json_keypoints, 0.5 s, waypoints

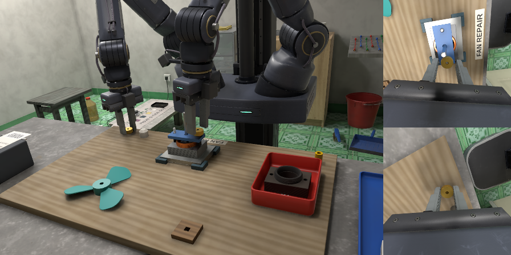R 385 -241 34, 0 0 -100, -94 33 0, 25. L 458 32 105, 0 -8 -100, -97 23 -2, 36. Base. Camera 1042 336 386, -80 -44 -40, -44 89 -9
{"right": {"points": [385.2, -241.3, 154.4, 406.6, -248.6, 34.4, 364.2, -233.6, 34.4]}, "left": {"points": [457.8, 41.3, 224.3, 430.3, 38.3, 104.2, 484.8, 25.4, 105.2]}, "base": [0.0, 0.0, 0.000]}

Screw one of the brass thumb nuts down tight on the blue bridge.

{"right": {"points": [385.2, -241.6, 154.4, 401.0, -246.9, 34.4, 369.9, -235.9, 34.4]}, "left": {"points": [457.1, 41.1, 215.4, 444.0, 21.6, 96.6, 470.5, 41.3, 95.1]}, "base": [-0.1, -0.1, 0.000]}
